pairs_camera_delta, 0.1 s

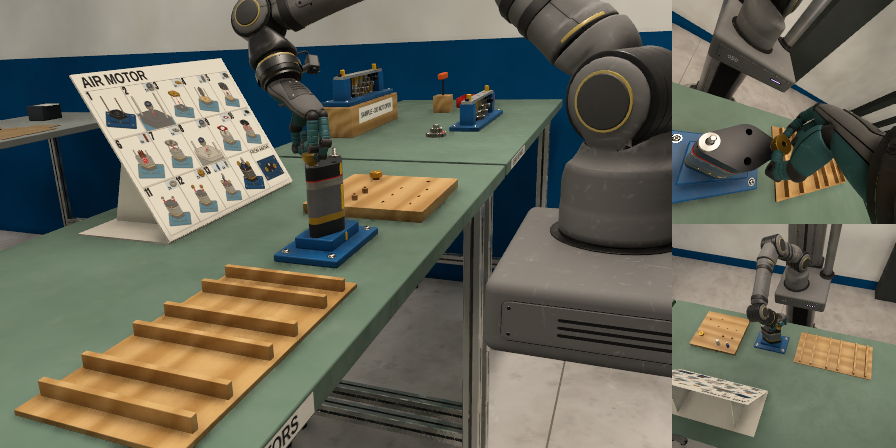R -34 -87 883, 6 95 29, 50 23 -83, 12, tips 14 21 91, 14 55 92, 6 37 63. Base. Camera 306, -5 -96 -29

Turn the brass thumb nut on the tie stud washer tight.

position x=-1 y=+0 z=+0 rotation rx=+1.0 ry=+24.1 rz=+7.7 grip=-12 thumb thumb_x=+0 thumb_y=+6 thumb_z=-3 index index_x=+1 index_y=-6 index_z=-4 middle middle_x=+0 middle_y=+0 middle_z=-3
